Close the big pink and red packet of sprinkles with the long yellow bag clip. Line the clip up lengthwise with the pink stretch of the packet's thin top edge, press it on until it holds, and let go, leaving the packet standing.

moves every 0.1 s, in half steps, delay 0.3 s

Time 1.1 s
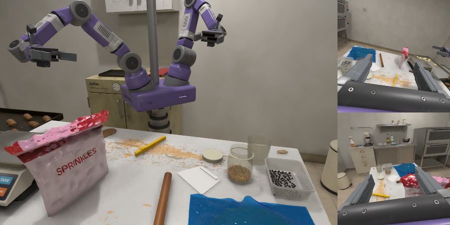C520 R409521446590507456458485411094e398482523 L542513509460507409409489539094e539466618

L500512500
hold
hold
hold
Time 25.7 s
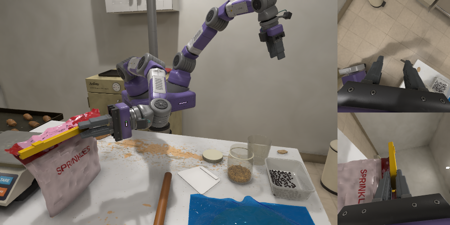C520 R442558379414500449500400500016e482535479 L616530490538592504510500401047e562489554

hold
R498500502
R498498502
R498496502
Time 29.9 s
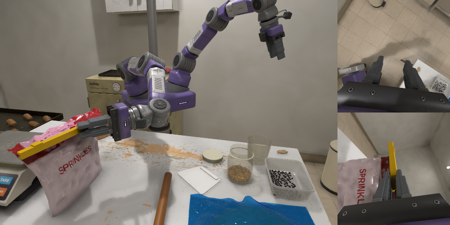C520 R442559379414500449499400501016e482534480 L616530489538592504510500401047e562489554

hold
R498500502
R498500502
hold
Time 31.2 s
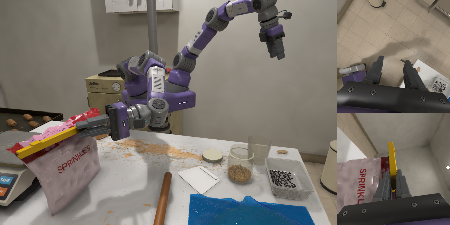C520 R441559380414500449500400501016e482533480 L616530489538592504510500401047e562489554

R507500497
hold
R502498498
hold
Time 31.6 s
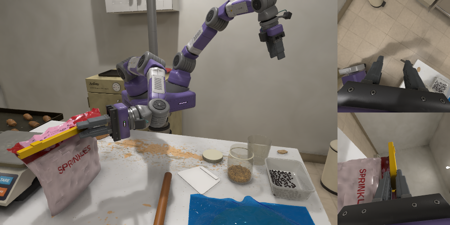C520 R441559380414500449500400500016e482534480 L616530489538592504510500401047e562489554

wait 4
R502498500
hold
hold
hold
R500498500500500500524
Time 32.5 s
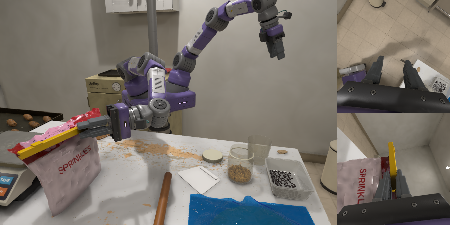C520 R442559380414500449500400500016e482534480 L616530489538592504510500401047e562489554

hold
hold
hold
hold
hold
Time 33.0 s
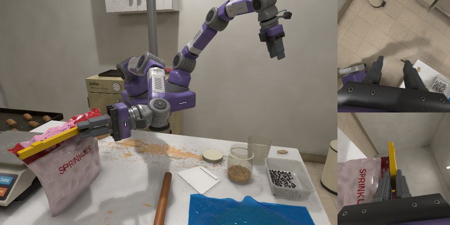C520 R442559380414500449499400500016e482534480 L616530489538592504510500401047e562489554

hold
hold
R506502503500500500507
R515500509
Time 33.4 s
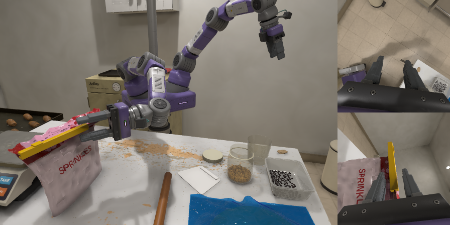C520 R442558380414500449500400501040e482534480 L616530489538592504510500401047e562489554

R528500513
R538498516
R549498520500500500519
R559494522
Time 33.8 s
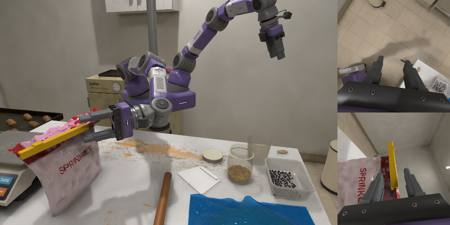C520 R445558381414500449500400501047e484534481 L616530489538592504510500401047e562489554

R565490523
R567486523
R563486521
R552488517
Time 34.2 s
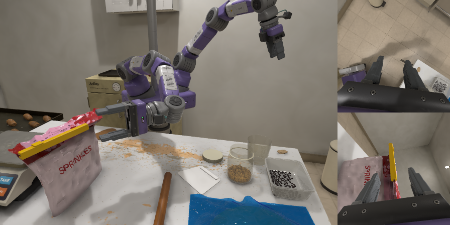C520 R457557386414500449500400501066e489533484 L616530489538592504510500401047e562489554

R533494510
R513498504
hold
hold
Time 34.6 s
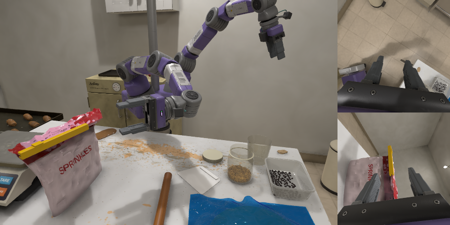C520 R468555389414500449500400501066e492534486 L616530489538592504510500401047e562489554

hold
hold
hold
hold
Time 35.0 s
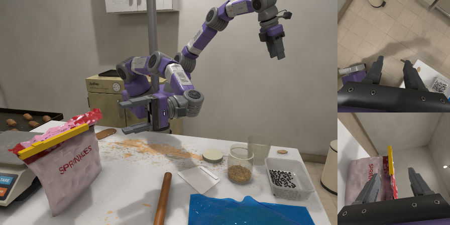C520 R469555389414500449500400501066e492534486 L616530490538592504510500401047e562489554

hold
hold
hold
hold
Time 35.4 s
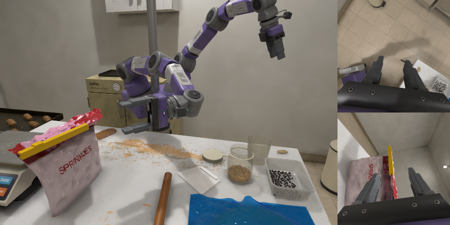C520 R469555389414500449500400501066e492534486 L616530490538592504510500401047e562489554

done
